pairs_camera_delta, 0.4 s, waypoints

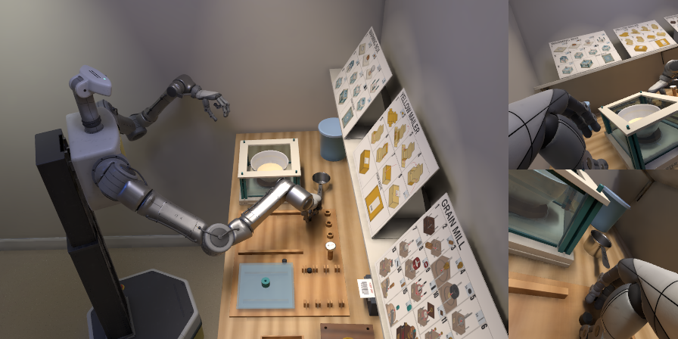R 226 188 1974, 9 74 66, 51 -61 61, 31, tips 15 27 134, 26 74 136, 7 75 135, -11 44 72. L -157 -245 2221, 42 89 18, -87 33 38, 40, tips 14 -23 134, 26 -79 135, 7 -79 135, -11 -43 71. Base. Camera 1432, -6 -78 -63

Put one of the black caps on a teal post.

R: position x=+1 y=+7 z=+5 rotation rx=+0.0 ry=+0.1 rz=-0.1 grip=+1 thumb thumb_x=+0 thumb_y=+0 thumb_z=+0 index index_x=+0 index_y=-1 index_z=+0 middle middle_x=+0 middle_y=-1 middle_z=+0 ring ring_x=+0 ring_y=+0 ring_z=-1 | L: position x=+0 y=+0 z=+0 grip=+1 thumb thumb_x=+0 thumb_y=-1 thumb_z=+0 middle middle_x=+0 middle_y=+0 middle_z=+0 ring ring_x=+0 ring_y=+0 ring_z=+0
